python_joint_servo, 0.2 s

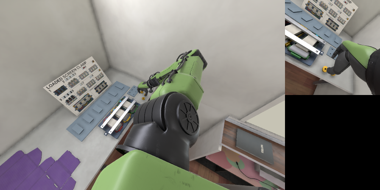R joints -52 76 79 6 84, 281 -582 93, 0 1 -100, 99 -16 0, 25, tips 15 19 125, 16 74 126, 6 44 74, -10 40 66. Torso joints 845. Base. Head -68 53. Camera 77 -70 793, 23 -56 -79, -93 -37 0
arm.servo_j([-0.909, 1.330, 1.375, 0.105, 1.467])
arm.gripper.move(0.025)
arm.move_thumb(0.015, 0.019, 0.125)
arm.move_index(0.016, 0.074, 0.126)
arm.move_middle(0.006, 0.044, 0.074)
arm.move_ring(-0.010, 0.040, 0.066)
torso.move(0.845)
base.move(0.000, 0.000, 0.000)
head.move(-1.191, 0.918)

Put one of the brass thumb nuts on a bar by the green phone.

arm.servo_j([-0.909, 1.317, 1.346, 0.124, 1.455])
arm.move_index(0.015, 0.074, 0.126)
base.move(0.000, 0.000, -0.001)
head.move(-1.188, 0.918)
